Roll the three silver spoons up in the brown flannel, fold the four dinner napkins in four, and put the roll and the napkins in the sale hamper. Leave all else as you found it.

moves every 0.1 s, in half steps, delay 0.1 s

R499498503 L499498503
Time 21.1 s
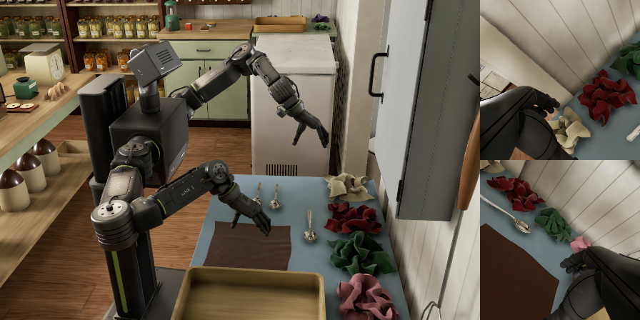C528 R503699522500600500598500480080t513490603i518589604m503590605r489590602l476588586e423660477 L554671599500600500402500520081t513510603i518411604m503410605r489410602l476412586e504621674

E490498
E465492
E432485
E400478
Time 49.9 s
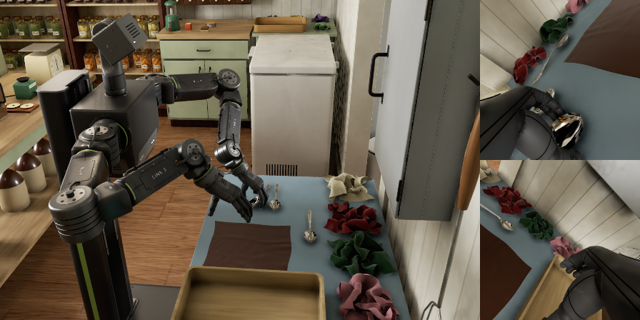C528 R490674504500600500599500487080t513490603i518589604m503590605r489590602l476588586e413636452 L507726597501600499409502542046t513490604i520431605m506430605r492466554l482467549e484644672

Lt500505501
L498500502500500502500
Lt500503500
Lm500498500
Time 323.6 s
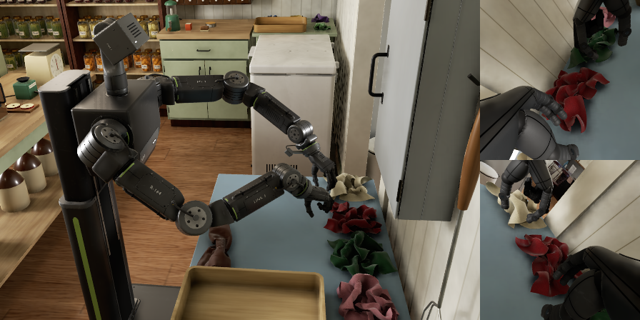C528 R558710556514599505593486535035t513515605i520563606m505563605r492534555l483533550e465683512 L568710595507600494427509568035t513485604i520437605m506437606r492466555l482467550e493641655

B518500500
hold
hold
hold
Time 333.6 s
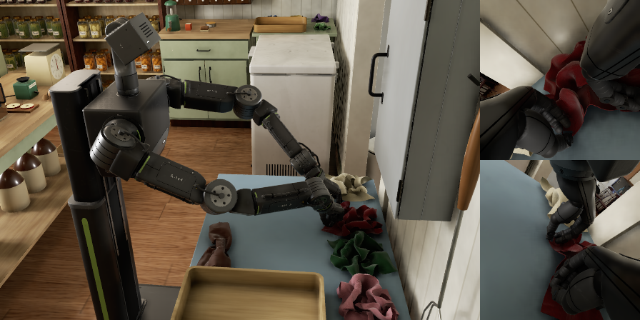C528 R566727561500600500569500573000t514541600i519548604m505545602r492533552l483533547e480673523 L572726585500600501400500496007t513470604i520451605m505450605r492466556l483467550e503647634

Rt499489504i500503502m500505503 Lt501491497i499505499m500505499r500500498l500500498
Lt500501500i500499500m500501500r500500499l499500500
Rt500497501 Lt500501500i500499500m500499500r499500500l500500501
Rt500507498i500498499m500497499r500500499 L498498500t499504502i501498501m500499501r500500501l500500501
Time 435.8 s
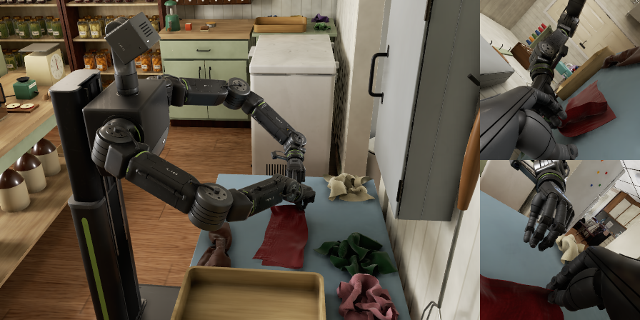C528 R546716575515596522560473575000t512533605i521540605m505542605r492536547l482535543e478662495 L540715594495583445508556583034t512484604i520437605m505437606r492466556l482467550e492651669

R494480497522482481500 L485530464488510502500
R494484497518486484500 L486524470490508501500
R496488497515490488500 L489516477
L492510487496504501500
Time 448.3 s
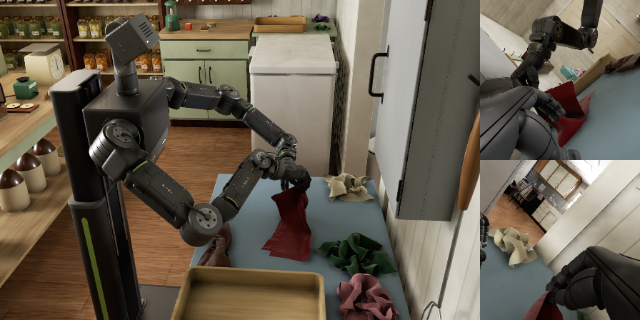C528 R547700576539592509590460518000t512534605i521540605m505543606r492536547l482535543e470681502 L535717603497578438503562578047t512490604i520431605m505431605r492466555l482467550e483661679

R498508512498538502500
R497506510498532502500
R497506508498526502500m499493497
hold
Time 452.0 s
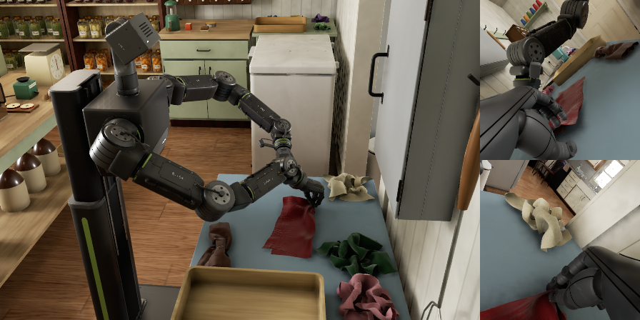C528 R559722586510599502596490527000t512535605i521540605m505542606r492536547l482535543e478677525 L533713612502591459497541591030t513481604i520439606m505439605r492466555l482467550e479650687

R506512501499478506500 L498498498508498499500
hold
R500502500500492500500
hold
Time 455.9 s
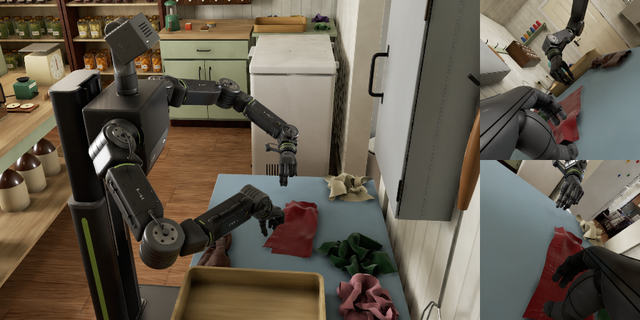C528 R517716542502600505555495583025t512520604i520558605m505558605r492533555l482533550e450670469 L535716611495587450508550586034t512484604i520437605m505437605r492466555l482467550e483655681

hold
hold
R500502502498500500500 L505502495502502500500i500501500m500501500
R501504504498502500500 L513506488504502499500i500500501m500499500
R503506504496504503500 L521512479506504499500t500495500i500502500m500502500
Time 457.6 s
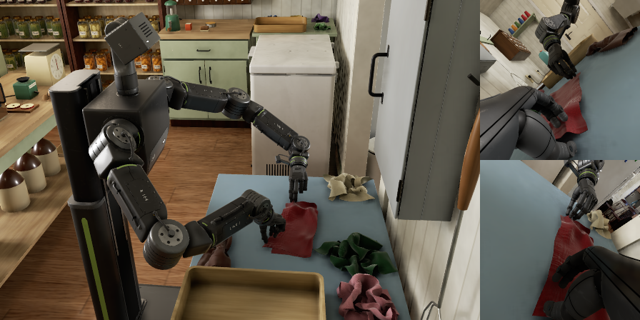C528 R518724543499600499559501581025t512520604i520558605m505558605r492533555l482533550e452673473 L542724597494590458512543590027t513481604i520440605m505441605r492466555l482467550e492660665

R498514500 L495498478i500501500
R498510500 L495498480
R498508500 L496498482
R498506500 L494500485t500496500i500503500m500502500l501500499
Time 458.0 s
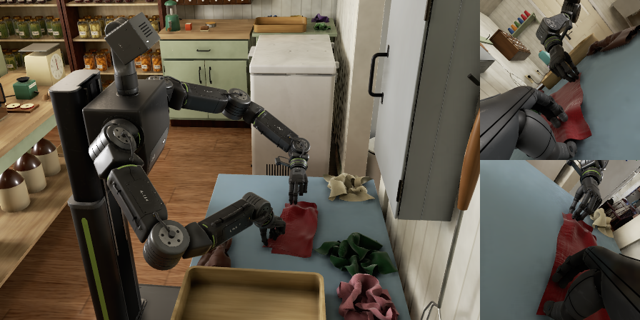C528 R518726543499600499559501581025t512520604i520558605m505558605r492533555l482533550e452674473 L542724594494590458512543590027t513481604i520441605m505441605r492466555l482467550e492660664

R498506500 L494500489t500499500i500501500m500501500l501500500
R498504500
L497498496i500499500m500499500
Ri500501501
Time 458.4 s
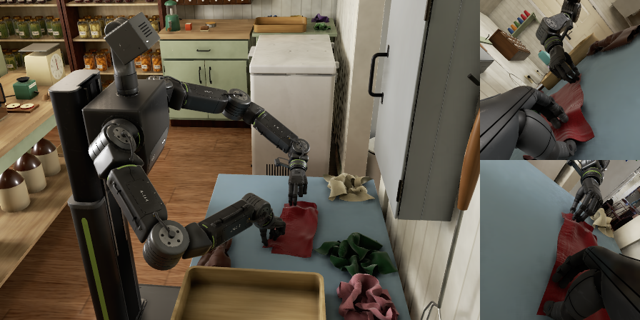C528 R518726543499600499559501581025t512520604i520558605m505558605r492533555l482533550e452674473 L541724592494590458512543590025t513479604i520442605m505442605r492466555l483467550e493660663

Rm500501501
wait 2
Ri501502500m501502501
L498500500i500501500
L498502500t500495499i500503499m500502499r500500499l500500499
Ri500502501 L498504498t500499500i500503500m500502500r499500500l499500500
Ri500502501 L496504499t500497500i500505500m500504500r500500501l500500501
Rm500503502 L496504499t500498501r500500501l500500501
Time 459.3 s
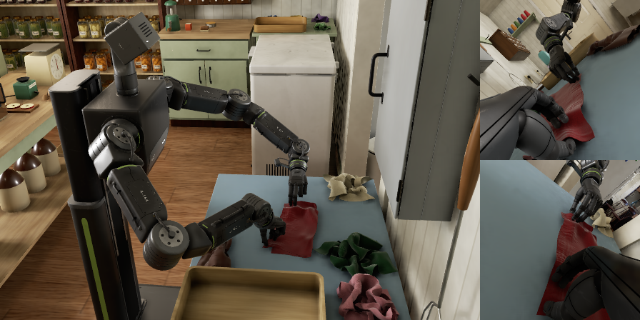C528 R518726543500600499559501581025t512520604i520558605m506558605r492533555l482533550e452674473 L541725592494590458512543590021t513477604i520444605m505443605r492466555l482467549e493660663

Lm500504501
Ri500503500 L498502500m500501500
Rm500503501 Lt501495499i500504499m500503499r500500498l500500499
Ri500502500 Lt501490497i499507498m500505498l501500498
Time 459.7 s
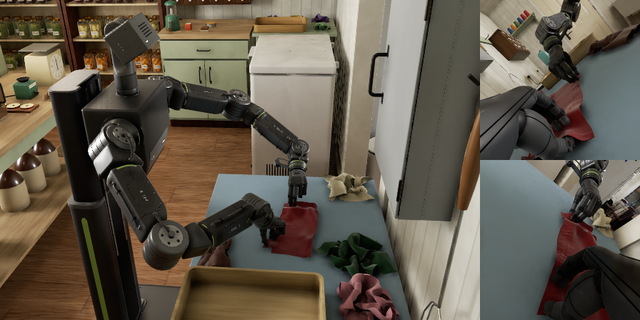C528 R518726543500600499559501581026t512520604i520559606m505558605r492533555l482533550e452674473 L541725592494590458512543590015t513474604i520448605m505446605r492466556l482467550e493661663

Lt501492497r500500497
Lt500495498l501500498
Rt500503500i500498500m500499501 Lt500499500i500501500r500500498l500500498
Rt500505500i500495500m500496500 Lt500498500i500501500m500502500r500500498l500500498
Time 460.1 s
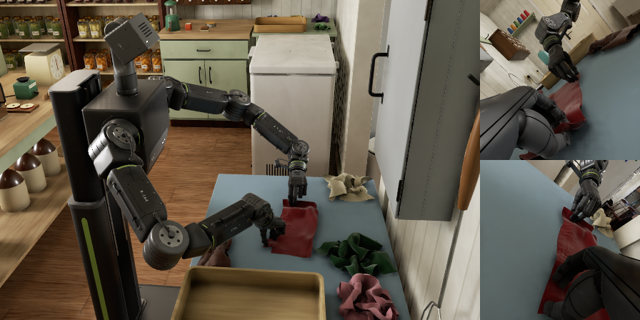C528 R518726543500600499559501581026t512520604i520560605m505558605r492533555l482533550e452674473 L541725592494590458512543590001t514466602i519454604m505451604r492466553l483467548e493661663

Rm500495500 Li500502500r500500498l500500498
Rt500504500i500494500m500495500 Lt500497499m500502499r500500498
Rt500504500i500494500m500495500 Lt500496499i500503499m500503499r500500498l500499498
Rt500504500i500494500m500495500 Lr500500498
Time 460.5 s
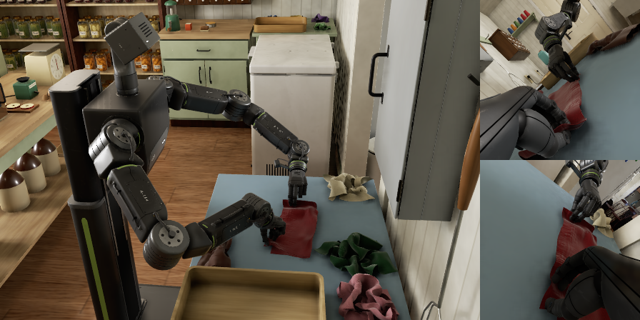C528 R518726543500600499559501581017t512525604i520555605m505553605r492533555l482533550e452674473 L541725592494590458512543590000t513466602i519454604m505452604r492467551l482467546e493661663

R498504498t500504500i500494500m500495500 Lr500499498l500499498
Rt500504500i500494500m500495500 Lr500499498
Rt500505500i500494500m500495500 Li499504500
Rt500505500i500494500m500495500 Lr500499499l500499499
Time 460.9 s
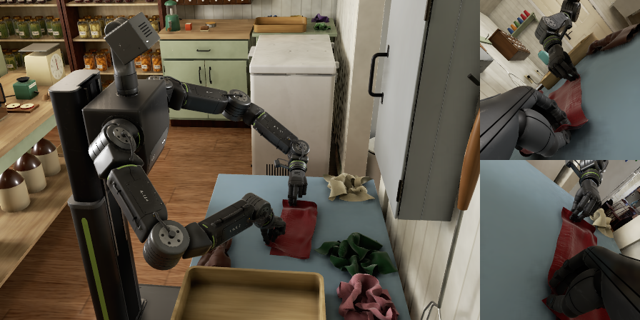C528 R518726543500600499559501581006t513529605i520548606m505548605r492533555l482533550e452674474 L541725592494590458512543590000t513466602i520454604m505453604r492466549l482466544e493661663

Rt500505500i500494499m500495500 Li499504499m500502499
Rt500506500i499493498m500495500 Lt501494498m500503499
Rt501507500m500494500 Li499504498r499499499
Rt501507498i499497499m500498499
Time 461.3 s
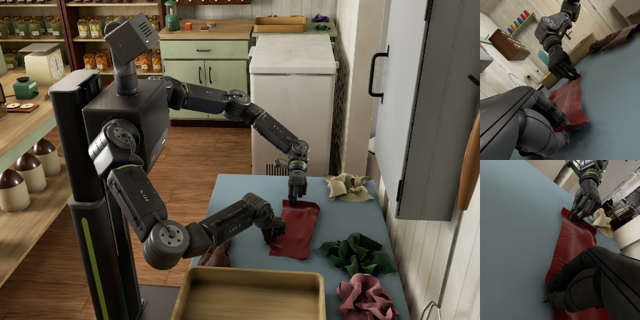C528 R518726543500600499559501581000t512531606i521543606m506543606r492533555l482533550e452674474 L541725592494590458512543590000t513466603i519455605m505453603r492465548l482465543e493661663

Rt501513496i498494498m499495498r500501499l500500499
Rt502518493i497492497m499493496r500500497l500500498 Lr500499500
Rl501500498
Rt502518494r500500498l501500498
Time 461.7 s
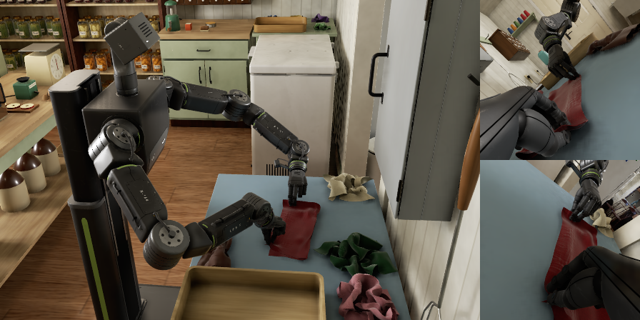C528 R518726543500600499559501581000t512531606i520541605m506542606r492534554l482533549e452674474 L541725592494590458512543590000t513466603i519455605m505454604r491464547l482465543e493661663

Rr500500498l501500498
Rr500500498
Rr500500498l500500498
Rr500500498l500500498
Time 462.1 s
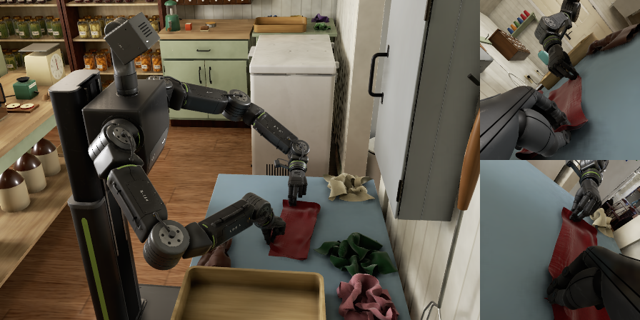C528 R518726543499600499559501581000t512533606i519537604m506542605r492534550l482533546e452674474 L541725592494590458512543590000t513466603i519455605m505454604r491464547l482465543e493661663

Rr500500498
Rr500501498l500500498
R498502498l500501498 L498496500
R498498498 L498492500
R498492498r499501499 L498486502
R498486500l500501499 L499480504
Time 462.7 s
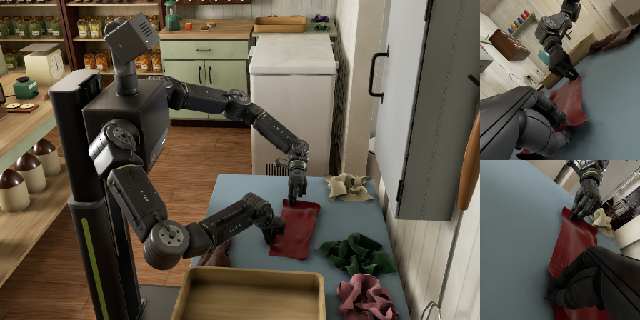C528 R518726543499600499559501581000t512533606i519537604m506542605r492534548l482534543e452674473 L541725592494590458512543590000t513466603i519455605m505454604r491464547l482465543e493661663

R498476500502498498500 L497474506
R500468500507496495500r500501499 L497468506
R502460500513492492500 L495460509
R504456499517490490500 L493456509
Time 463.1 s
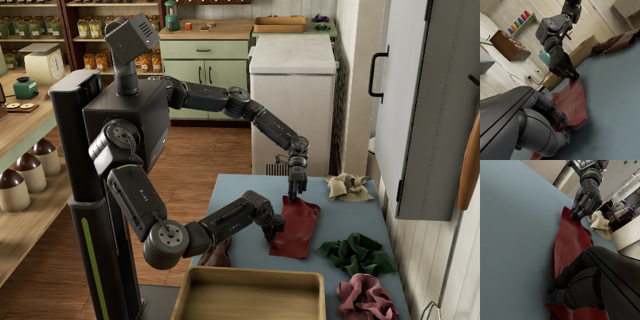C528 R518723543500600500558499581000t512533605i519538604m506542605r491535547l482535542e452673473 L541721593494591458512543590000t513466603i519455605m505454604r491464547l482465543e492659665

R504456497517488488500 L491458511
R504462497517490488500e492484485 L493464511
L495476507
R502486500507496495500 L497486504
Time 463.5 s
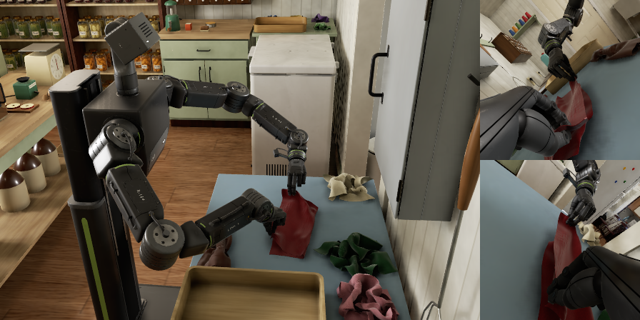C528 R519717543506599509553489584000t512533605i519538604m506542606r492536547l482535542e450671470 L540715594494591458512543590000t513466603i519455605m505454604r491464547l482465543e492655669

R500494500
hold
hold
hold
hold
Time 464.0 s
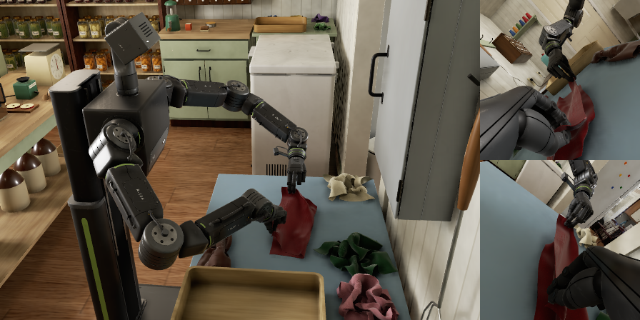C528 R520716543507599512552486584000t512533605i519537604m506542606r492536547l482535542e450670469 L540714595494590458512543590000t513466603i519455605m505454604r491464547l482465543e491654670

hold
R496500503
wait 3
R506476499504498497500 L502480500500496500500
R515452494507498495500 L504460497498492498500
R527420490513496492500 L508434499496486499500
R531398488519496489500 L506416499494482499500
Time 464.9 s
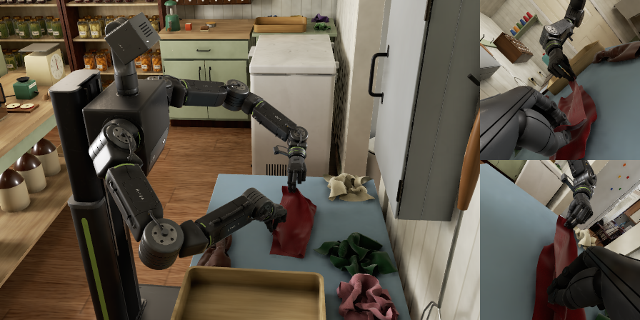C528 R520713543508599513551485584000t512533605i519538604m506542606r492536547l482535542e450669469 L541712595495590458511543590000t513466603i519455605m505454604r491464547l482465543e491653670

R529386488521494487500 L506404499494482499500
R523382491523494487500 L504398499494482501500
R513384492523494487500 L496398501492482501500
R505388495523494487500 L486398502490484501500
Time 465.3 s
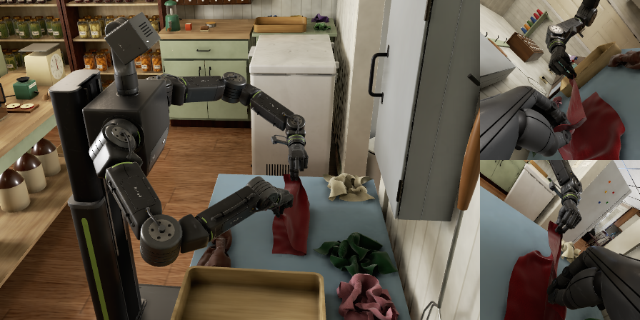C528 R525698542513597523548474584000t512533605i519538604m506542606r492536547l482535542e450665467 L542699594499589455503545589000t513466603i519455605m505454604r491464547l482465543e489647676

R497390496521496489500 L474400505490484499500
R494392499521496489500 L467400506490486499500
R492400499519496489500 L461404509490488499500
R490410499519496489500 L459410507490488499500
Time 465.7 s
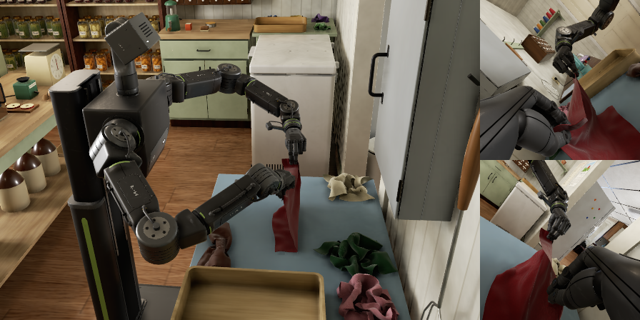C528 R526681541518592534544462581000t512533605i519538604m506542606r492536547l482535542e450662465 L540684595504587451495549587000t513466603i519455605m505454603r491464547l482465543e484640683

R486420500517494490500e495484491 L459420509492488499500
R484426500517494492500 L461428507494490499500
R480434503517494492500 L461434507494490501500
R478440503515494494500 L463440507494490501500
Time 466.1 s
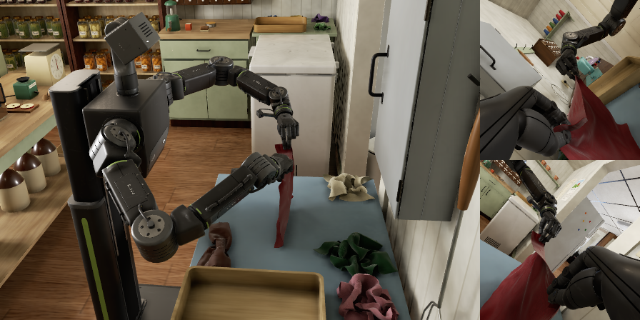C528 R525668542522588542540452578000t512533605i519538604m506542606r492536547l482535542e449660464 L534671596507585448490553584000t513466603i519455605m505454603r491464547l482465543e478635689

R480452503513496494500 L467450506
R482462502 L471462506496494499500
R488476502506498497500 L480476503
hold
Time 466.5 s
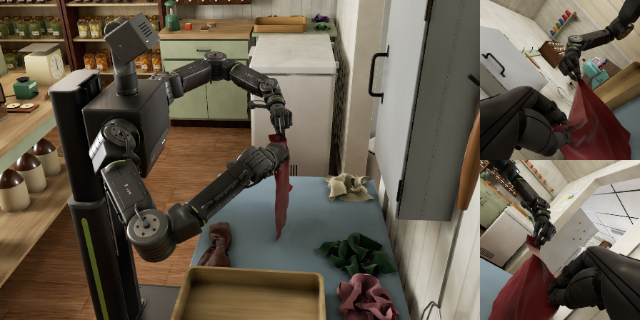C528 R522659542524584549536446576000t512533605i519538604m506542606r492536547l482535542e447659463 L529663597510584446486555582000t513466603i519455605m505454603r491464547l482465543e473631693

hold
hold
L498498500
hold
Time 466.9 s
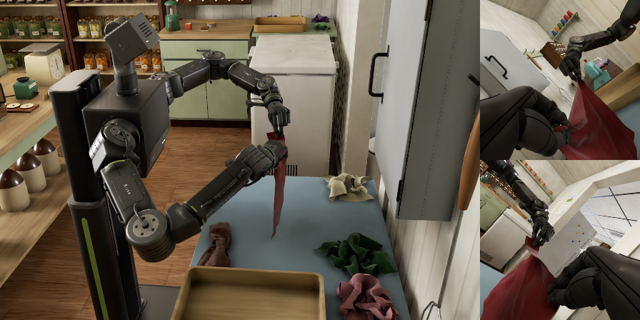C528 R521658543524583550536444575000t512533605i519538604m506542606r492536547l482535542e447659463 L528661597511583445485556582000t513466603i519455605m505454603r491464547l482465543e472631694

hold
B500503500
B499513500
B497526500
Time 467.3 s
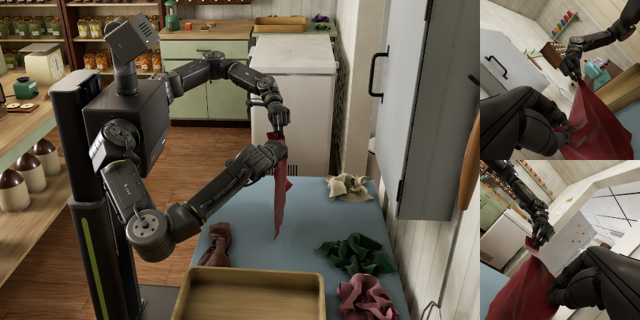C528 R521658543524583550536444575000t512533605i519538604m506542606r492536547l482535542e447659463 L528661597511583445485556582000t513466603i519455605m505454603r491464547l482465543e472631695

B495540500
B494551500
B493559500
B493563500
